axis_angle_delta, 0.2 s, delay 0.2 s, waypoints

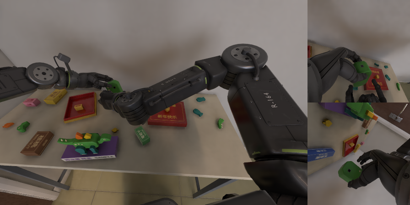R 507 62 198, 95 -10 -28, 2 97 -25, 62, tips 13 2 105, 20 76 105, 5 76 105, -8 33 56, -18 33 50. L 553 75 227, -21 -88 -42, -95 9 28, 34, tips 13 -15 104, 20 -62 105, 6 -62 105, -9 -36 47, -18 -35 43. Base. Camera 134 -16 498, 70 -15 -70, -21 -98 0

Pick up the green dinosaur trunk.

right position: 1.8 -0.1 -0.4; rotation: 0.13 -0.58 0.80 0.1; gripper: 6.2; thumb: 0.0 0.0 0.0; middle: 0.0 0.0 0.0; ring: 0.0 0.0 -0.2; little: 0.1 0.0 0.0
left position: 0.0 0.0 0.0; gripper: 1.9; thumb: 0.5 -3.8 -1.6; index: -0.2 2.0 -0.6; middle: -0.1 2.0 -0.8; ring: 0.0 0.0 0.0; little: 0.1 0.1 0.0
base: 0.0 0.1 0.0
